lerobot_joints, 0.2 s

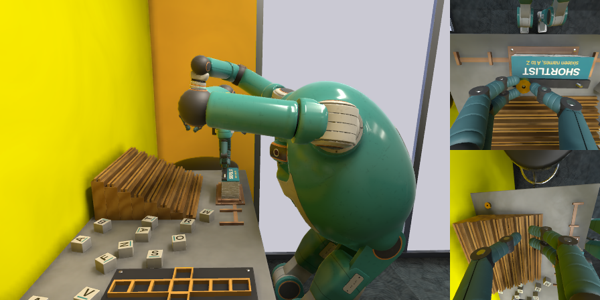R joints 126 93 -75 124 106 -91 -117, 436 -264 203, 17 -1 -99, -98 5 -17, 11, tips 0 -15 145, 12 13 146, -12 14 146. L joints 123 20 -73 105 -83 91 -164, 319 -116 100, 0 1 -100, 10 100 1, 15, tips 0 16 144, 12 -17 146, -12 -15 146. Torso joints 384. Base. Camera 378 946 414, -5 -97 -24, -100 6 -1
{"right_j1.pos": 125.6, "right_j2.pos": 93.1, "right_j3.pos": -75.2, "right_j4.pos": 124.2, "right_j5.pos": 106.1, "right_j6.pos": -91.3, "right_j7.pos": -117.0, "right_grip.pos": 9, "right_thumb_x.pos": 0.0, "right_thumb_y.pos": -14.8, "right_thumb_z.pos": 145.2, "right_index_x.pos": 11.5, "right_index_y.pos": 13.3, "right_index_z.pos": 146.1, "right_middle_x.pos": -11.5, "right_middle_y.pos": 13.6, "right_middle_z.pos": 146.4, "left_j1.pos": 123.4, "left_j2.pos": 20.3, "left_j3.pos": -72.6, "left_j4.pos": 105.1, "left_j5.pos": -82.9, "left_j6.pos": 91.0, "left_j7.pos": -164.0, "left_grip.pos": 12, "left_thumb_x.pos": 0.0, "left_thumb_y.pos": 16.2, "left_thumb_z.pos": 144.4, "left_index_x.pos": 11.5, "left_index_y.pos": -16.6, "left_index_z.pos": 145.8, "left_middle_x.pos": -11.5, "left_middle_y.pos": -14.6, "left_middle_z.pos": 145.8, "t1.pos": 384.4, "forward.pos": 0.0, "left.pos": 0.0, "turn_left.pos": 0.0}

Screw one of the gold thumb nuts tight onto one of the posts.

{"right_j1.pos": 125.6, "right_j2.pos": 93.1, "right_j3.pos": -75.2, "right_j4.pos": 124.2, "right_j5.pos": 106.1, "right_j6.pos": -91.3, "right_j7.pos": -117.0, "right_grip.pos": 9, "right_thumb_x.pos": 0.0, "right_thumb_y.pos": -14.1, "right_thumb_z.pos": 145.2, "right_index_x.pos": 11.5, "right_index_y.pos": 12.7, "right_index_z.pos": 146.1, "right_middle_x.pos": -11.5, "right_middle_y.pos": 13.7, "right_middle_z.pos": 146.3, "left_j1.pos": 123.6, "left_j2.pos": 20.4, "left_j3.pos": -72.6, "left_j4.pos": 105.1, "left_j5.pos": -82.7, "left_j6.pos": 91.0, "left_j7.pos": -161.8, "left_grip.pos": 13, "left_thumb_x.pos": 0.0, "left_thumb_y.pos": 17.8, "left_thumb_z.pos": 144.4, "left_index_x.pos": 11.5, "left_index_y.pos": -18.1, "left_index_z.pos": 145.8, "left_middle_x.pos": -11.5, "left_middle_y.pos": -16.1, "left_middle_z.pos": 145.8, "t1.pos": 384.4, "forward.pos": 0.0, "left.pos": 0.0, "turn_left.pos": 0.0}
